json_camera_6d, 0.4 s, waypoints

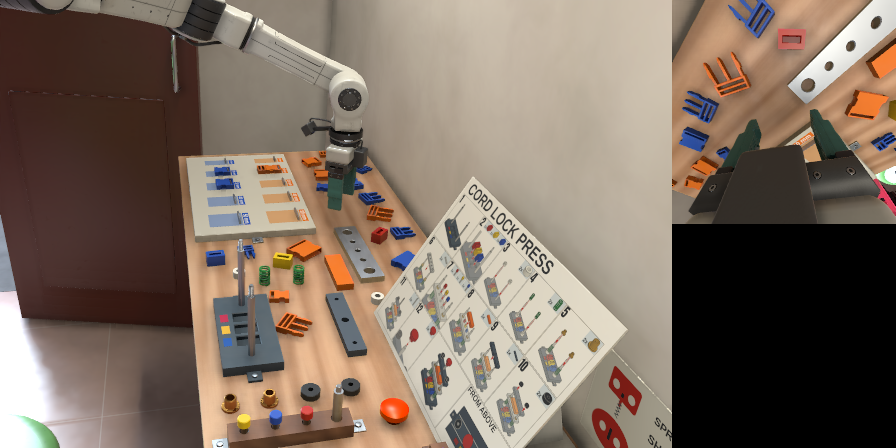R 11 -59 1408, -6 88 47, -34 43 -84, 72. Base. Camera 681, 6 -88 -47
{"arm": {"position": [0.011, -0.059, 1.408], "rotation": [0.940, 0.209, -0.271, -0.337, 0.426, -0.840], "gripper": 0.072}, "base": [0.000, 0.000, 0.000]}

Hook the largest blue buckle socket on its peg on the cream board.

{"arm": {"position": [0.119, 0.004, 1.303], "rotation": [0.787, 0.327, -0.524, -0.615, 0.345, -0.709], "gripper": 0.072}, "base": [0.000, 0.000, 0.000]}
